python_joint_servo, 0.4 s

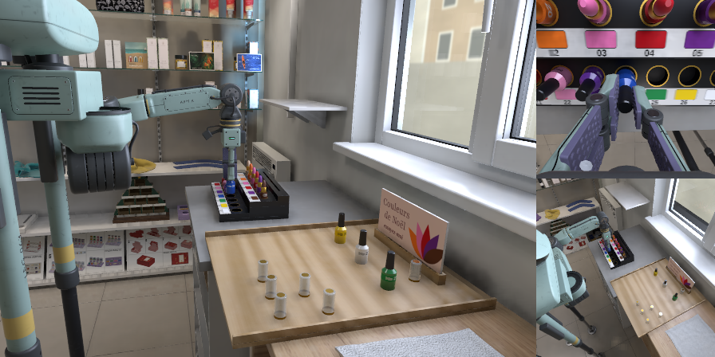R joints -104 98 80 100 -100 -98 2, 530 402 98, 0 0 -100, 0 -100 0, 14. Torso joints 610. Base. Camera 390 -801 402, 21 95 -25, 98 -21 2
arm.servo_j([-1.809, 1.717, 1.398, 1.745, -1.745, -1.711, 0.040])
arm.gripper.move(0.014)
torso.move(0.610)
base.move(0.000, 0.000, 0.000)

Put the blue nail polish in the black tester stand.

arm.servo_j([-1.813, 1.709, 1.403, 1.752, -1.738, -1.707, 0.038])
arm.gripper.move(0.009)
